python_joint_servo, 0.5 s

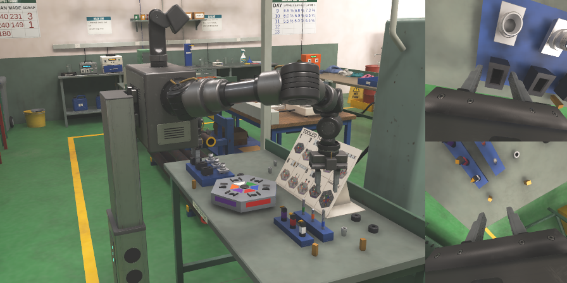R joints 114 58 -130 106 -68 7 -112, 470 -450 233, 0 0 -100, 92 -38 0, 44. L joints 84 74 -122 112 -54 -15 122, 340 493 71, 0 0 -100, -2 -100 0, 56. Torso joints 899. Base. Camera -315 -1487 751, 34 90 -27, 93 -36 -2
right.servo_j([1.998, 1.009, -2.266, 1.851, -1.194, 0.125, -1.963])
right.gripper.move(0.044)
left.servo_j([1.461, 1.295, -2.134, 1.948, -0.946, -0.256, 2.130])
left.gripper.move(0.056)
torso.move(0.899)
base.move(0.000, 0.000, 0.000)

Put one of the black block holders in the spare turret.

left.servo_j([1.475, 1.303, -2.128, 1.960, -0.966, -0.253, 2.137])
left.gripper.move(0.000)
